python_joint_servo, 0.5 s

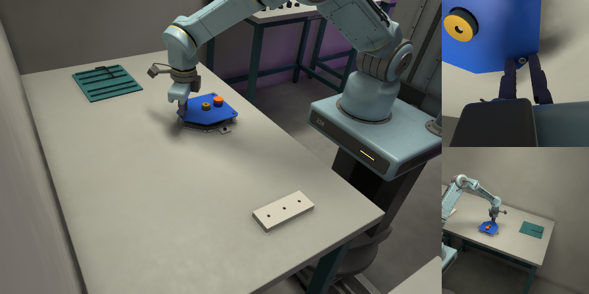R joints -5 52 -43 94 27 61 150, 577 -206 52, 1 0 -100, 66 75 1, 17. Torso joints 529. Base. Camera 924 502 543, -44 -65 -62, -85 52 6
arm.servo_j([-0.083, 0.901, -0.751, 1.639, 0.468, 1.060, 2.614])
arm.gripper.move(0.017)
torso.move(0.529)
base.move(0.000, 0.000, 0.000)

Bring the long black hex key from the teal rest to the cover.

arm.servo_j([0.076, 0.962, -0.690, 1.378, 0.161, 1.213, 2.248])
arm.gripper.move(0.009)
